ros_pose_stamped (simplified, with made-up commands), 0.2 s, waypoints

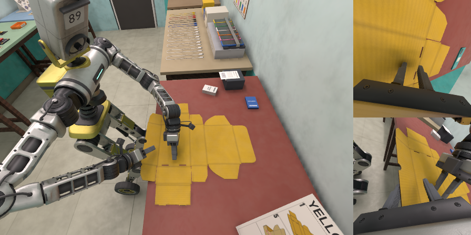R 308 -226 40, 46 68 -57, 77 2 64, 56. L 433 -241 26, 2 -57 -82, 0 -82 57, 29. Base. Camera 505 -599 731, -8 64 -77, 100 4 -7
right_pose: {position: {x: 0.3078, y: -0.2260, z: 0.0401}, orientation: {x: -0.526, y: -0.714, z: -0.461, w: 0.019}}
right_gripper: {position: 0.0561}
left_pose: {position: {x: 0.4334, y: -0.2408, z: 0.0256}, orientation: {x: 0.954, y: 0.003, z: 0.008, w: 0.300}}
left_gripper: {position: 0.0287}
base: {forward: 0.0000, left: 0.0000, turn_left: 0.000}

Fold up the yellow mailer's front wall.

right_pose: {position: {x: 0.3130, y: -0.2258, z: 0.0433}, orientation: {x: -0.525, y: -0.713, z: -0.464, w: 0.016}}
right_gripper: {position: 0.0547}
left_pose: {position: {x: 0.4310, y: -0.2405, z: 0.0175}, orientation: {x: 0.954, y: 0.005, z: 0.001, w: 0.300}}
left_gripper: {position: 0.0298}
base: {forward: 0.0001, left: 0.0001, turn_left: 0.000}
